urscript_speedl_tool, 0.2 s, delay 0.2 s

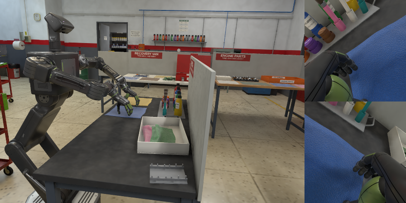R -180 456 1391, 4 100 8, 99 -2 -16, 64, tips 14 8 124, 21 86 125, 4 86 125, -13 86 122, -28 88 110. L -150 453 1594, 2 99 -10, -99 3 15, 64, tips 15 -7 124, 21 -86 125, 4 -86 125, -12 -86 122, -27 -89 109. Base. Camera 481, 1 25 97, 100 -4 0

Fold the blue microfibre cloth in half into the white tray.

speedl(in_tool([0.000, 0.000, 0.000, 0.00, 0.00, 0.00]), a=5) # right
rq_move(86) # right
set_thumb([0.000, 0.000, 0.000]) # right
set_index([0.000, 0.000, 0.000]) # right
set_middle([0.000, 0.000, 0.000]) # right
set_ring([0.000, 0.000, 0.000]) # right
set_little([0.000, 0.000, 0.000]) # right
speedl(in_tool([0.000, 0.000, 0.000, 0.00, 0.00, 0.00]), a=5) # left
rq_move(87) # left
set_thumb([0.000, 0.000, 0.000]) # left
set_index([0.000, 0.000, 0.000]) # left
set_middle([0.000, 0.000, 0.000]) # left
set_ring([0.000, 0.000, 0.000]) # left
set_little([0.000, 0.000, 0.000]) # left
set_base([0.000, 0.000, 0.00])
